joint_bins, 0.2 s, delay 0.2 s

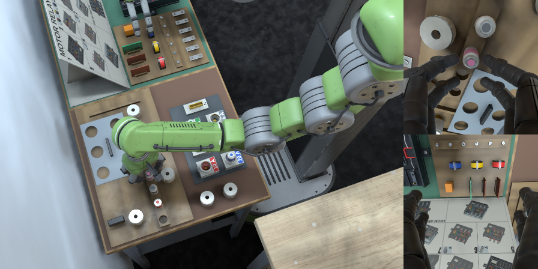R joints 22 -33 88 61 113 156 2, 415 -331 208, 0 0 -100, 0 100 0, 126, tips 18 -74 147, 18 74 147, -18 74 147, -18 -74 147. L joints -15 14 18 70 135 127 -10, 531 78 53, 0 0 -100, 94 34 0, 30, tips 19 23 146, 18 -23 146, -18 -23 146, -18 23 147. Torso joints 780. Base. Camera 513 488 1261, -13 -35 -93, -94 33 1

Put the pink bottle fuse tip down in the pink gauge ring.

128 128 128 128 128 128 128 255 128 128 128 128 128 128 128 128 128 128 128 128 128 128 128 128 128 128 128 35 128 126 128 128 128 128 128 127 128 128 126 128 128 128 128 128
